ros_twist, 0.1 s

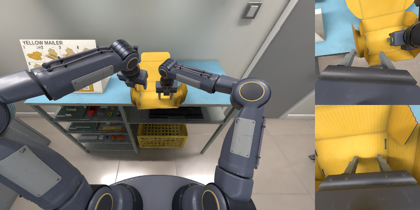R 567 -47 16, 18 0 -98, 2 -100 0, 56. L 506 97 159, 46 -1 -89, -21 -97 -10, 70. Base. Head 0 49. Camera 50 0 535, 66 0 -75, 0 -100 0

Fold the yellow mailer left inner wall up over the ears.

right_twist: {linear: {x: 0.000, y: 0.000, z: 0.000}, angular: {x: 0.00, y: 0.00, z: 0.00}}
right_gripper: {position: 0.056}
left_twist: {linear: {x: 0.009, y: 0.003, z: 0.001}, angular: {x: 0.25, y: 0.21, z: -0.64}}
left_gripper: {position: 0.070}
cmd_vel: {linear: {x: 0.000, y: 0.000}, angular: {z: 0.00}}
head: {pan: 0.00, tilt: 0.00}
